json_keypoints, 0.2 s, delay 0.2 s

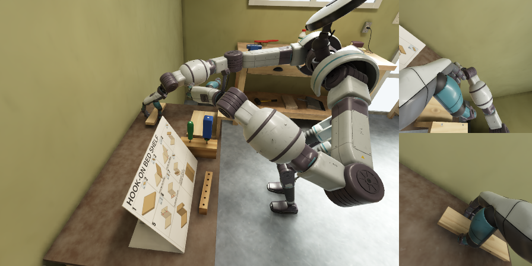R 1020 115 43, 0 0 -100, 100 -1 0, 48, tips 21 21 153, 30 89 154, 6 90 154. L 681 287 359, 0 -100 -10, -95 -3 31, 93, tips 21 -3 153, 29 -116 155, 6 -116 154. Base. Camera 593 1091 727, 11 -77 -62, -99 -14 1
{"right": {"points": [1020.0, 115.3, 162.5, 986.4, 115.5, 42.4, 1054.5, 115.2, 42.7], "thumb": [21.4, 21.0, 153.4], "index": [30.3, 89.1, 154.5], "middle": [6.4, 90.2, 154.5]}, "left": {"points": [680.9, 406.7, 370.4, 627.0, 285.7, 376.3, 734.2, 288.8, 341.3], "thumb": [21.1, -2.9, 153.4], "index": [29.5, -115.8, 154.7], "middle": [5.6, -116.3, 154.3]}, "base": [0.0, 0.0, 0.000]}

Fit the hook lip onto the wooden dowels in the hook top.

{"right": {"points": [998.4, 112.0, 235.0, 972.2, 98.4, 115.7, 1024.6, 108.0, 115.0], "thumb": [26.1, 69.7, 138.1], "index": [29.4, 57.3, 144.4], "middle": [6.6, 74.3, 149.6]}, "left": {"points": [680.1, 406.6, 370.7, 640.6, 286.0, 371.8, 719.0, 288.4, 346.2], "thumb": [21.4, -19.0, 153.5], "index": [29.4, -100.1, 154.7], "middle": [5.6, -98.3, 154.4]}}
